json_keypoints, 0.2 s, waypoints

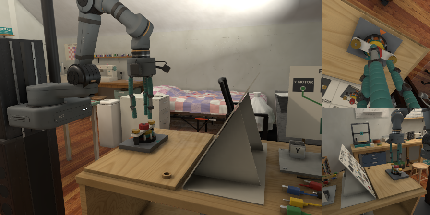R 479 52 129, 0 0 -100, -94 35 0, 50. Base. Camera 891 -716 330, -40 90 -20, 92 40 -2
{"arm": {"points": [478.4, 51.0, 249.2, 511.5, 39.5, 129.3, 446.2, 63.5, 129.1]}, "base": [0.0, 0.0, 0.000]}

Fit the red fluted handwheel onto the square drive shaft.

{"arm": {"points": [479.4, 51.4, 282.2, 524.3, 34.7, 162.0, 433.4, 68.4, 162.4]}, "base": [-0.2, 0.0, 0.000]}
